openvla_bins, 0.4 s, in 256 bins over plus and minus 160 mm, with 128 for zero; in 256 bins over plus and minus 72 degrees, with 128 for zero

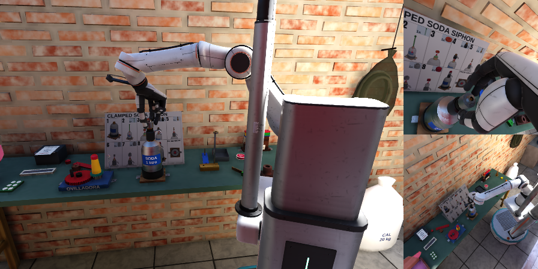R -239 -57 1062, 0 94 33, 36 -31 88, 43, tips 22 33 176, 34 98 178, 9 97 177, -14 59 85, -31 57 77. Base. Camera 586, 1 -94 -33

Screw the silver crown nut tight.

128 128 127 128 68 107 82 128 129 128 128 128 128 128 128 128 128 128 132 128 127 132 128 128 128
